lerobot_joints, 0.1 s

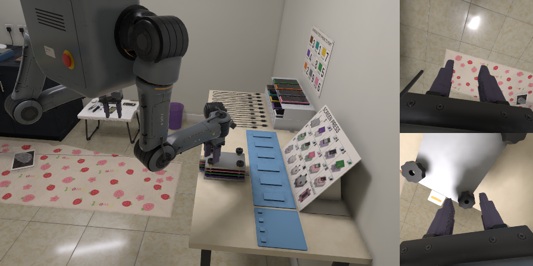R joints -5 -8 7 101 -59 -99 -115, 372 -178 113, 0 -1 -100, -23 -97 1, 45. L joints -32 7 -1 134 29 -103 16, 244 292 188, 1 -1 -100, -65 76 -2, 44. Torso joints 612. Base. Camera -447 -761 828, 67 53 -52, 64 -77 3
{"right_j1.pos": -5.0, "right_j2.pos": -8.3, "right_j3.pos": 6.8, "right_j4.pos": 100.6, "right_j5.pos": -59.5, "right_j6.pos": -99.3, "right_j7.pos": -115.1, "right_grip.pos": 48, "left_j1.pos": -31.7, "left_j2.pos": 6.9, "left_j3.pos": -0.7, "left_j4.pos": 133.8, "left_j5.pos": 29.3, "left_j6.pos": -102.6, "left_j7.pos": 16.3, "left_grip.pos": 47, "t1.pos": 612.2, "forward.pos": 0.0, "left.pos": 0.0, "turn_left.pos": 0.0}

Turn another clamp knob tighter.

{"right_j1.pos": -4.8, "right_j2.pos": -4.9, "right_j3.pos": 4.2, "right_j4.pos": 98.0, "right_j5.pos": -59.0, "right_j6.pos": -95.5, "right_j7.pos": -112.3, "right_grip.pos": 48, "left_j1.pos": -31.7, "left_j2.pos": 6.9, "left_j3.pos": -0.7, "left_j4.pos": 133.7, "left_j5.pos": 29.3, "left_j6.pos": -102.6, "left_j7.pos": 16.3, "left_grip.pos": 47, "t1.pos": 612.3, "forward.pos": 0.0, "left.pos": 0.0, "turn_left.pos": 0.0}
